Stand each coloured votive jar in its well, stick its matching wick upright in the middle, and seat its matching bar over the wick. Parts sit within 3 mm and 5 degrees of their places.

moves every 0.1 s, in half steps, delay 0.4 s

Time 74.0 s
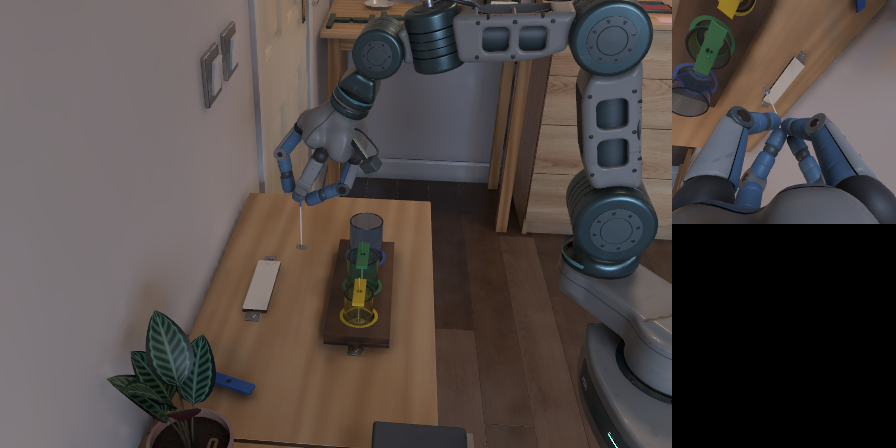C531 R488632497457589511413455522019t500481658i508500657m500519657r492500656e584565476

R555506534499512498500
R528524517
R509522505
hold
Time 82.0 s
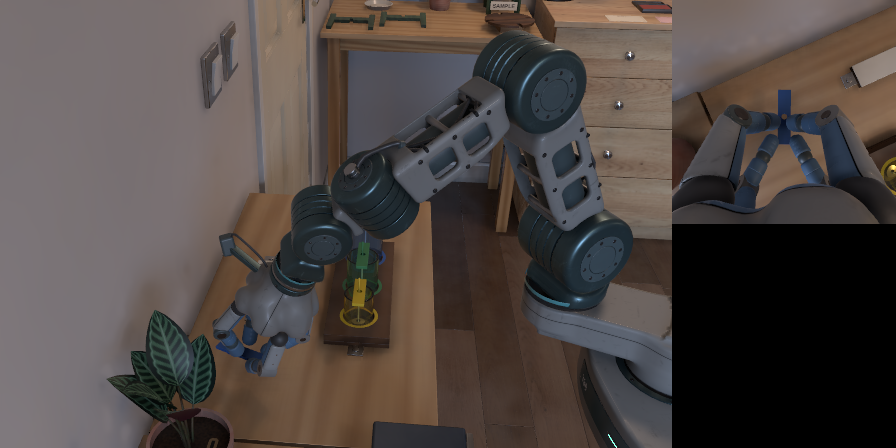C531 R470665443462590522591531527024t500481656i517500655m500524657r477500657e552571444

R552462585500542500500e538490482
R559456592500548500500e537492485
R562454598502550499500e529494491
R559456597501550497500e519498499
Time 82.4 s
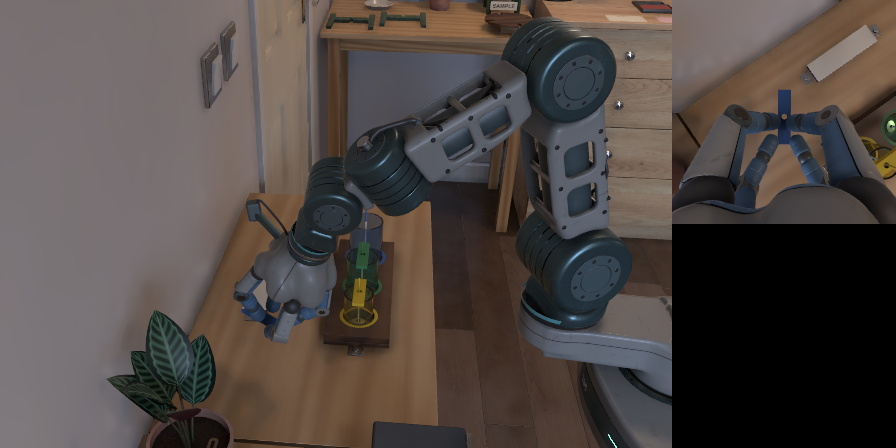C531 R477660454467590529594531509024t500481656i517500655m500524657r477500657e559566441

R559456597501548497500
R558456599502548499500
R558458599502550499500
R556466596502548499500
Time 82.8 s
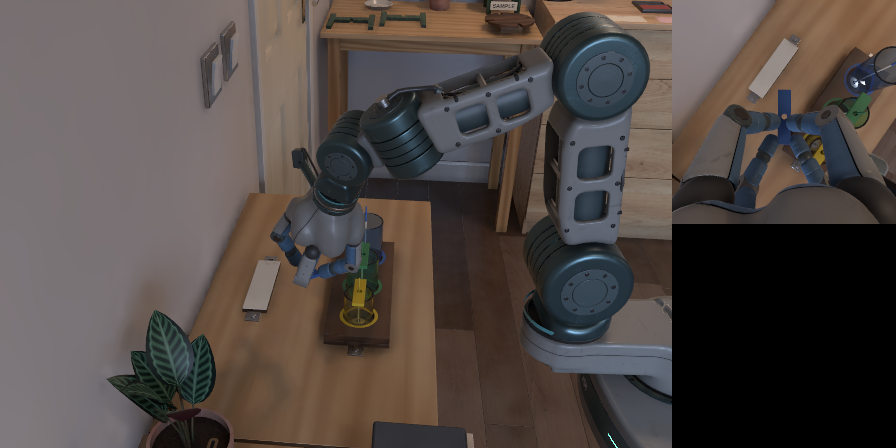C531 R490650474479590539592532476024t500481656i517500655m500524657r477500657e567564439

R553478587502544499500
R539498564500532500500e478502515
R521518537499518498500e474504494
R508518514502508499500e479504485
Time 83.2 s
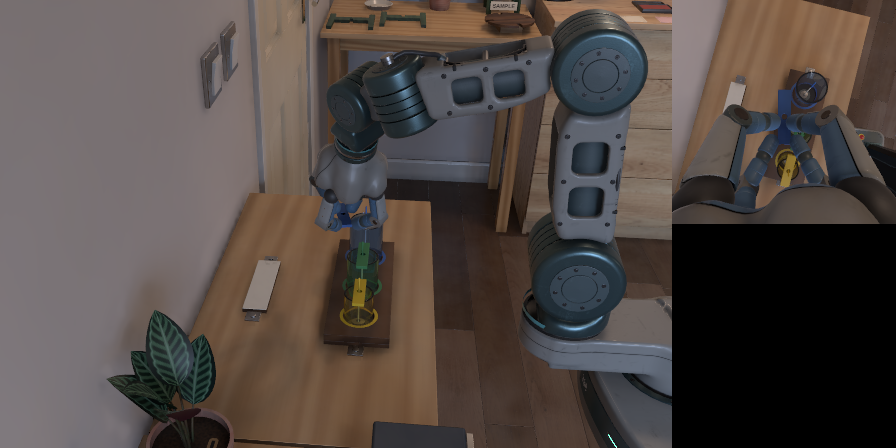C531 R504641495495590543577531445024t500481656i517500655m500524657r477500657e569564442

hold
R501500502
hold
hold
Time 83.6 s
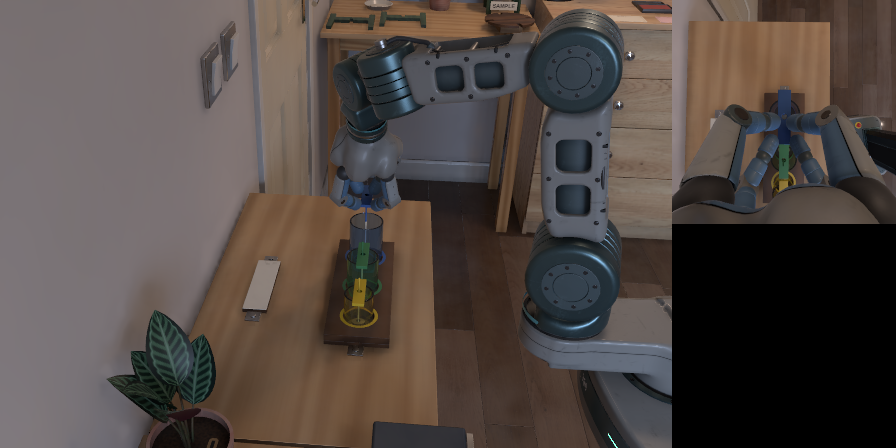C531 R511642507504590543565530430024t500481656i517500655m500524657r477500657e565565444

hold
hold
hold
hold
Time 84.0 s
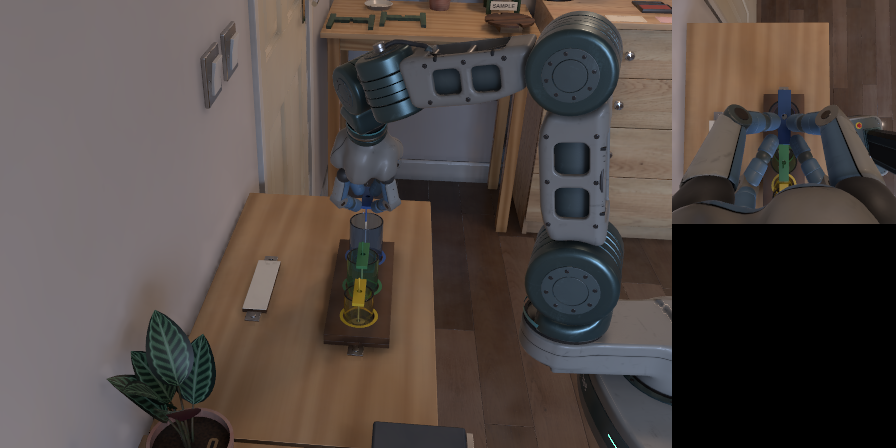C531 R511642507504590544564531430024t500481656i517500655m500524657r477500657e564565443

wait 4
R500502500
R501512502e492502490
R499524503500498500500e485504480
R498532501e479506476
R500532500e480508478
R500528500e484508483
R500524500e487508488
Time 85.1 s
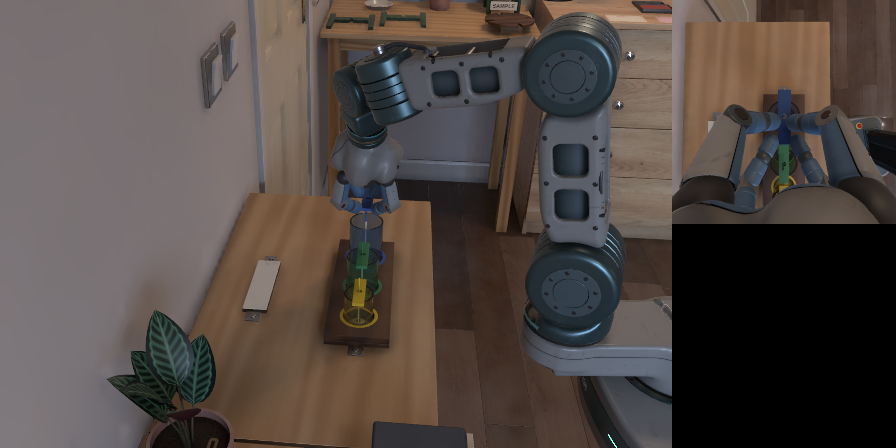C531 R511644508504590544564531430024t500481656i517500655m500524657r477500657e564565442

R500520500e490506491
R500516500e493506492
R502508499
R502504499
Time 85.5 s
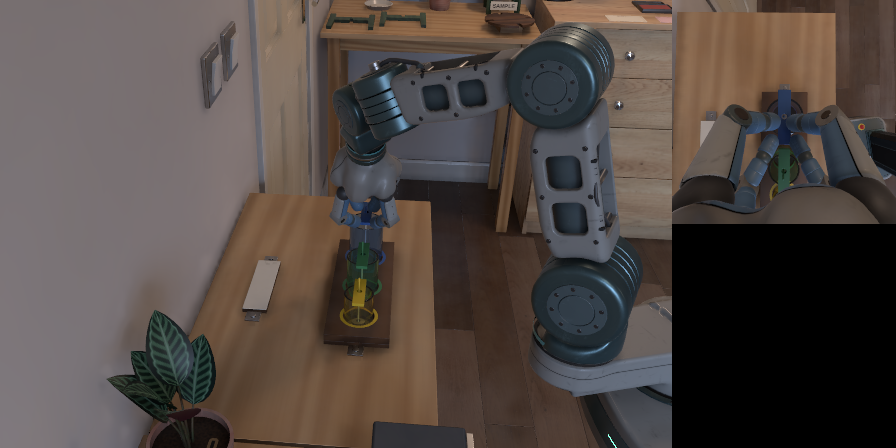C531 R511651508504590544565531431024t500481656i517500655m500524657r477500657e559567438

hold
hold
hold
hold
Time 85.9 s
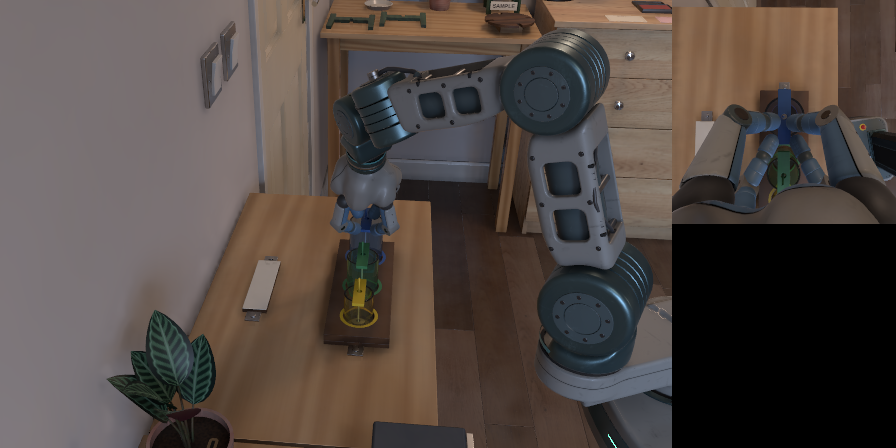C531 R511653507504590544565531431024t500481656i517500655m500524657r477500657e558568437

hold
Rt500498500i503500501m500498499r502500499
R499498503t500493501i508500502m500502500r497500500
Rt500490502i512500503m500506501r494500501
R500500500i510500502m500506501r493500501
Rt500495501
Rt500498500i503500500m500502500r498500500
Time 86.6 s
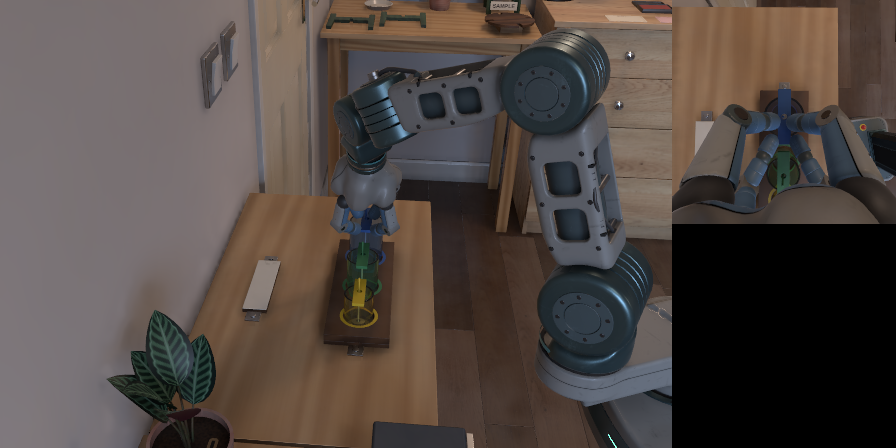C531 R511653508503590544565531431026t500480656i518500655m500524657r477500657e558568437

hold
hold
hold
R500498500
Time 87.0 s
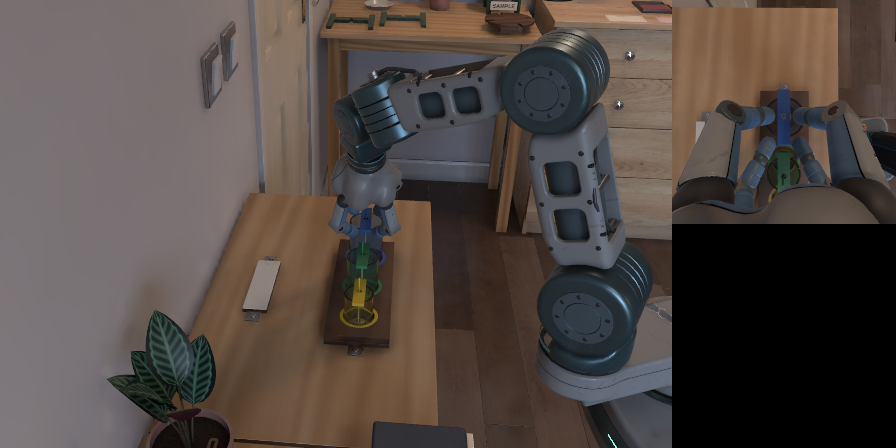C531 R511653508503590544565531431041t500470658i530500657m500530658r470500658e558568437

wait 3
R499482503t500489500i511500500m500511500r489500500
R499464509500496500500t500480500i520500500m500520500r480500500
R494446528498486501500
R488438550496476500500
R482446578493464499500
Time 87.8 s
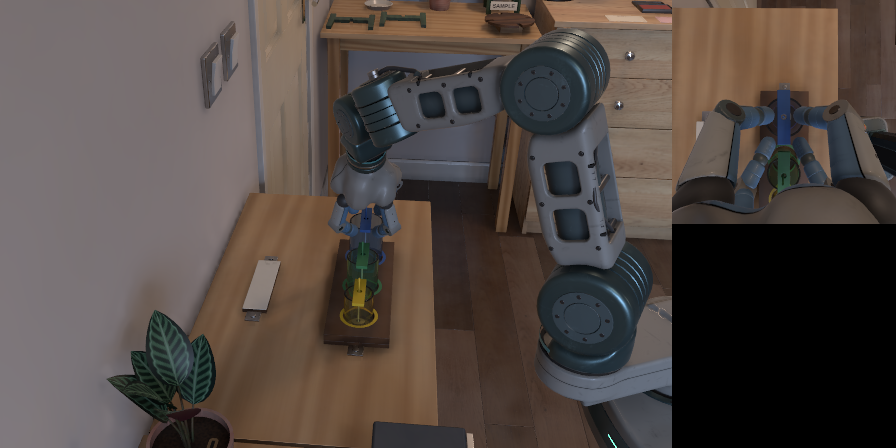C531 R511653508504590544565531431042t500469658i530500657m500531657r470500658e558568437

R477462598490454497500
R474474610488448498500r499500500
R471480613490446497500
R473482615490446497500
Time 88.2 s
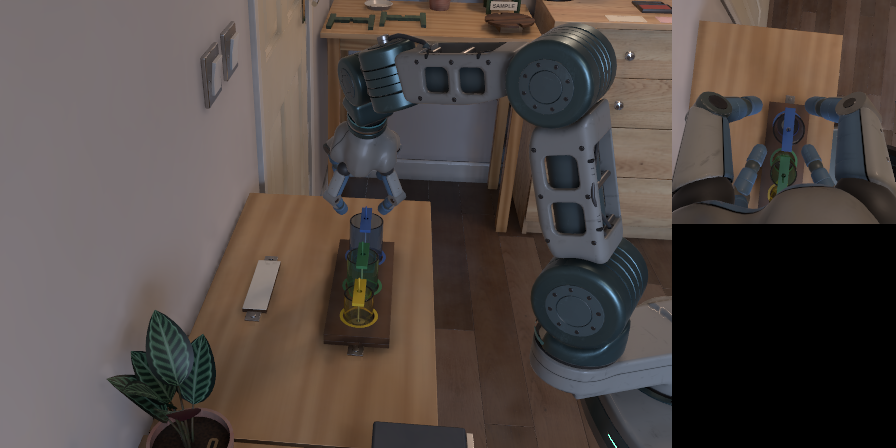C531 R509641515498591542574530439080t500450658i549500657m500549658r451500658e560567439

R473482613490446497500
R475484608493450499500
R476486594495456498500
R481490570495466498500
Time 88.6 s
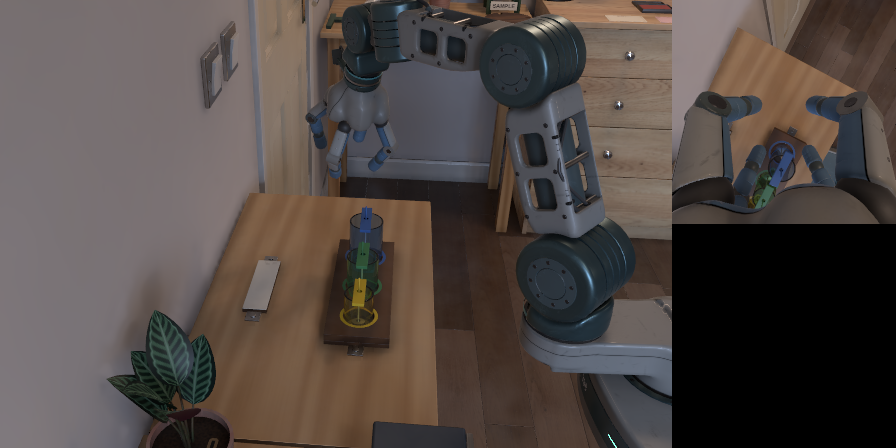C531 R503635538487594532592524469081t500450658i550500657m500550658r450500658e557569458

R490496549496476500500
R495498526498488501500
hold
hold
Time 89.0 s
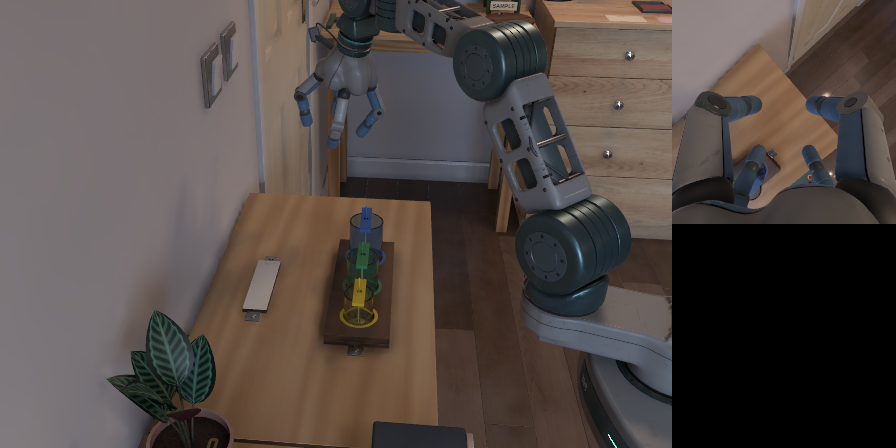C531 R497632559481596521598519502081t500450658i550500657m500550658r450500658e554578486

hold
hold
hold
hold
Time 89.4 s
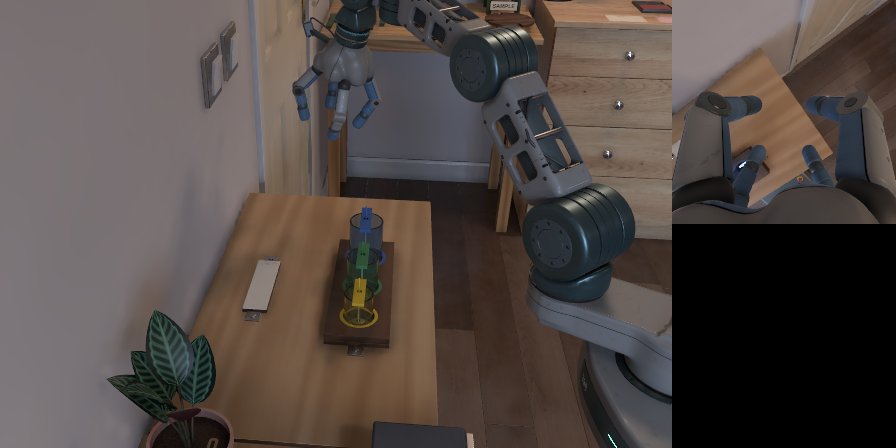C531 R496631564480596518598519509081t500450658i550500657m500550658r450500658e555584499

hold
hold
hold
hold
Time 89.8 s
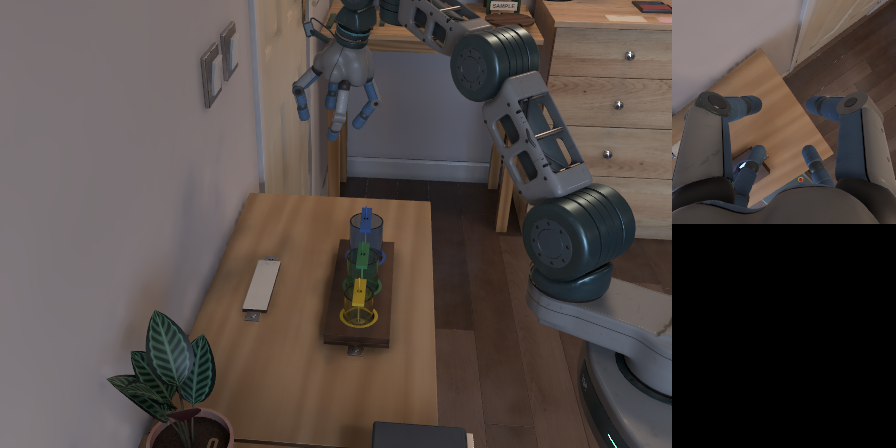C531 R496631564479596518598519509081t500450658i550500657m500550658r450500658e555584499

hold
hold
hold
hold
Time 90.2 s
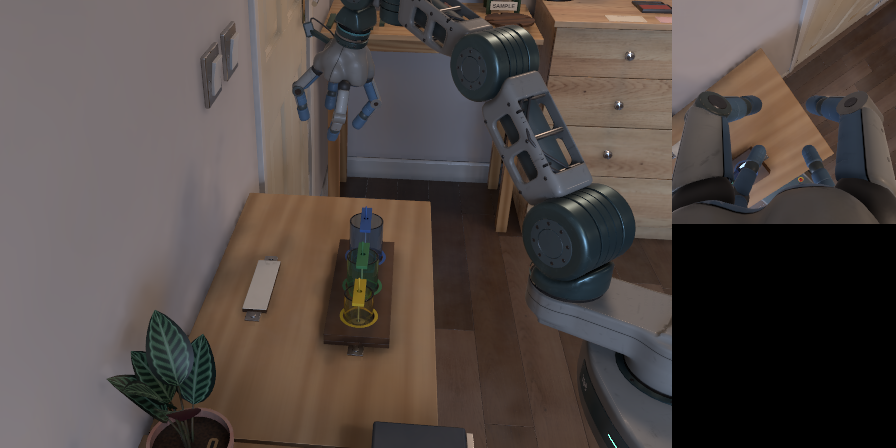C531 R496631564479596518598519509081t500450658i550500657m500550658r450500658e555584499

hold
hold
hold
hold
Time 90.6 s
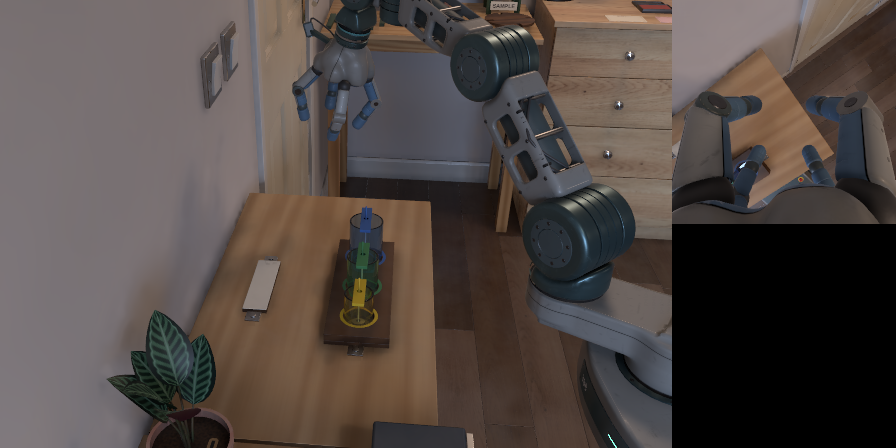C531 R496631564479596518598519509081t500450658i550500657m500550658r450500658e555584499

done
